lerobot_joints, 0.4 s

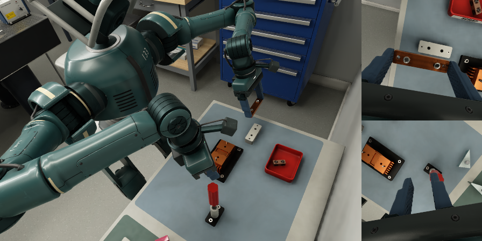R joints 121 43 -102 110 -72 74 17, 448 -113 209, 22 23 -95, 75 -66 1, 28. L joints 88 60 -80 129 -102 90 69, 410 215 111, 31 0 -95, 1 -100 1, 85. Torso joints 376. Base. Camera 622 -361 704, -48 49 -73, 80 58 -13
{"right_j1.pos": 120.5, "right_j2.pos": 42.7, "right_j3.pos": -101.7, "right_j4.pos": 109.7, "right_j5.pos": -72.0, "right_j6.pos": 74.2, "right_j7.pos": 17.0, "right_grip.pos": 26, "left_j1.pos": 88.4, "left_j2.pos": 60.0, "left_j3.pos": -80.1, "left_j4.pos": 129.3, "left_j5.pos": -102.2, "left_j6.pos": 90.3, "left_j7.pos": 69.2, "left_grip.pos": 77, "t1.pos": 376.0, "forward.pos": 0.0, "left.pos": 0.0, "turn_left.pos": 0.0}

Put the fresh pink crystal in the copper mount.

{"right_j1.pos": 120.4, "right_j2.pos": 61.3, "right_j3.pos": -104.0, "right_j4.pos": 120.1, "right_j5.pos": -73.1, "right_j6.pos": 76.6, "right_j7.pos": 3.9, "right_grip.pos": 26, "left_j1.pos": 88.5, "left_j2.pos": 60.0, "left_j3.pos": -80.0, "left_j4.pos": 129.3, "left_j5.pos": -102.1, "left_j6.pos": 90.5, "left_j7.pos": 69.3, "left_grip.pos": 42, "t1.pos": 375.9, "forward.pos": 0.0, "left.pos": 0.0, "turn_left.pos": 0.0}
